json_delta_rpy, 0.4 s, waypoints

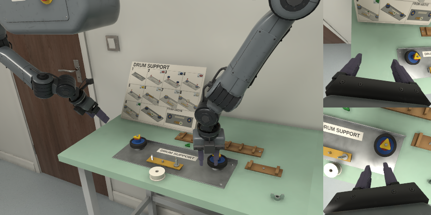R 164 -354 69, 23 9 -97, 37 -93 0, 36. L 250 157 119, 54 -16 -83, -28 -96 0, 85. Base. Camera -599 -604 608, 81 43 -39, 44 -89 -8

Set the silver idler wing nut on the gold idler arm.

{"right": {"position": {"x": -8.5, "y": -72.0, "z": -2.6}, "rotation": {"roll": -1.5, "pitch": 4.2, "yaw": -27.4}}, "left": {"position": {"x": -0.6, "y": -0.2, "z": 0.2}, "rotation": {"roll": 0.0, "pitch": 0.0, "yaw": 0.2}}}
